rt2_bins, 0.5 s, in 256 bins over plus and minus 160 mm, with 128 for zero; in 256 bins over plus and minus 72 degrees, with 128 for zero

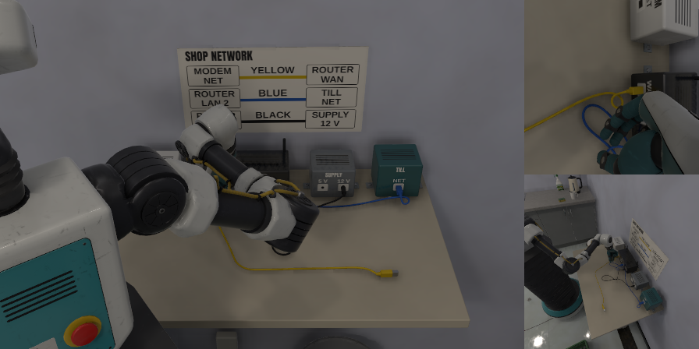R 356 -538 82, -42 -33 -84, 87 10 -48, 12, tips 15 34 124, 23 61 126, 6 60 125, -10 40 66, -21 39 60. Base. Camera -651 55 994, 68 -45 -59, -56 -83 -2

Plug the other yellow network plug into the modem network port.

0 108 123 123 141 141 186 224 128 128 128 128 128 128 128 128 128 128 128 128 128 128 128 128 128 128
